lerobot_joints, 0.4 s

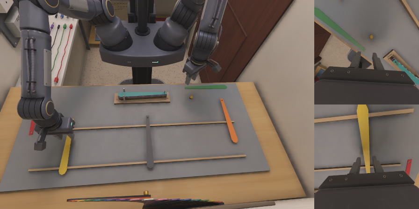R joints 8 50 -8 70 -16 56 -4, 578 -327 874, 0 0 -100, 0 -100 0, 35. L joints -23 19 -24 128 -21 36 54, 344 214 922, 0 0 -100, 59 -81 0, 35. Torso joints 530. Base. Camera 857 -36 1552, -52 10 -85, 8 99 7
{"right_j1.pos": 8.1, "right_j2.pos": 50.2, "right_j3.pos": -7.6, "right_j4.pos": 70.3, "right_j5.pos": -16.3, "right_j6.pos": 56.3, "right_j7.pos": -4.2, "right_grip.pos": 32, "left_j1.pos": -22.8, "left_j2.pos": 19.2, "left_j3.pos": -23.7, "left_j4.pos": 127.6, "left_j5.pos": -21.1, "left_j6.pos": 36.4, "left_j7.pos": 53.7, "left_grip.pos": 32, "t1.pos": 529.7, "forward.pos": 0.0, "left.pos": 0.0, "turn_left.pos": 0.0}

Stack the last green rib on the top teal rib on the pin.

{"right_j1.pos": 8.1, "right_j2.pos": 50.2, "right_j3.pos": -7.7, "right_j4.pos": 70.3, "right_j5.pos": -16.3, "right_j6.pos": 56.3, "right_j7.pos": -4.2, "right_grip.pos": 32, "left_j1.pos": -21.5, "left_j2.pos": 16.7, "left_j3.pos": -33.8, "left_j4.pos": 128.2, "left_j5.pos": -18.4, "left_j6.pos": 35.0, "left_j7.pos": 73.3, "left_grip.pos": 32, "t1.pos": 529.6, "forward.pos": 0.0, "left.pos": 0.2, "turn_left.pos": 0.0}
